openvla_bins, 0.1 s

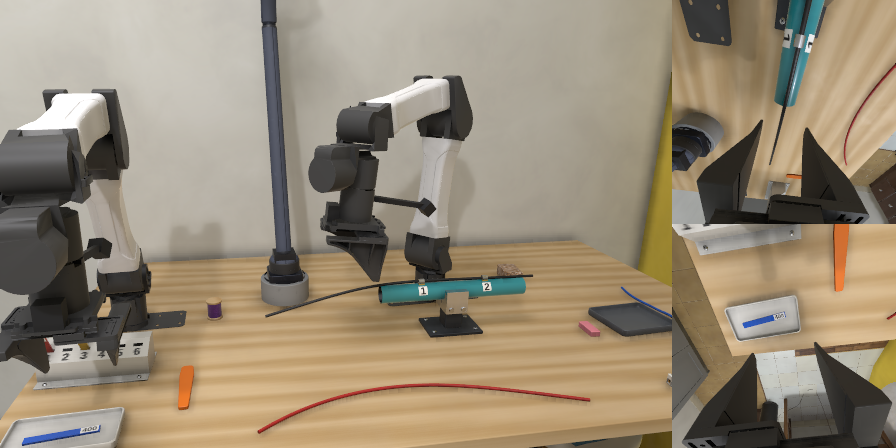R -311 165 631, -1 96 27, 97 -6 22, 75. L 64 79 904, -11 96 26, 15 28 -95, 53. Camera 1251, 0 -96 -28

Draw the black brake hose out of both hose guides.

128 128 128 128 128 128 255 126 135 130 127 127 130 181
